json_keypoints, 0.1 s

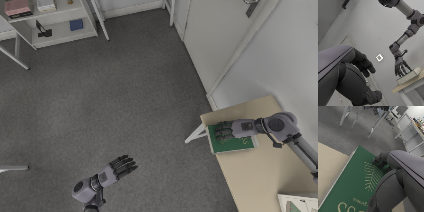R 303 -378 40, 0 0 -100, 11 99 0, 96, tips 13 -25 117, 27 119 116, 5 123 116, -17 119 114, -42 114 94. L 229 107 63, 32 -86 -40, -14 38 -92, 39, tips 15 -20 124, 23 -74 126, 5 -74 125, -13 -75 122, -34 -75 110. Base. Head -8 69. Camera 216 -8 792, 36 -5 -93, -14 -99 0
{"right": {"points": [302.3, -378.2, 160.3, 296.1, -435.5, 40.1, 309.0, -320.2, 40.5], "thumb": [13.1, -24.7, 116.8], "index": [27.4, 118.8, 116.4], "middle": [5.0, 123.4, 116.0], "ring": [-17.5, 119.5, 113.8], "little": [-42.3, 113.7, 94.3]}, "left": {"points": [191.1, 210.2, 111.2, 225.1, 118.3, 35.8, 233.4, 96.0, 90.2], "thumb": [14.8, -19.6, 124.4], "index": [22.9, -73.9, 125.7], "middle": [5.0, -74.1, 125.2], "ring": [-13.3, -74.7, 121.5], "little": [-33.9, -75.1, 109.7]}, "base": [0.0, 0.0, 0.000], "head": [-0.139, 1.200]}

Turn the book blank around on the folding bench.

{"right": {"points": [299.3, -378.9, 156.1, 282.7, -434.1, 35.9, 316.4, -323.1, 36.3], "thumb": [18.1, -25.8, 116.8], "index": [27.1, 118.1, 115.9], "middle": [5.0, 113.4, 120.0], "ring": [-17.9, 119.6, 114.1], "little": [-42.2, 114.5, 93.8]}, "left": {"points": [190.3, 211.0, 111.4, 224.3, 119.3, 35.9, 232.6, 96.8, 90.3], "thumb": [14.9, -19.4, 124.4], "middle": [5.0, -74.1, 125.1], "ring": [-13.4, -74.8, 121.5], "little": [-33.5, -75.4, 109.7]}, "base": [0.0, 0.1, 0.000]}
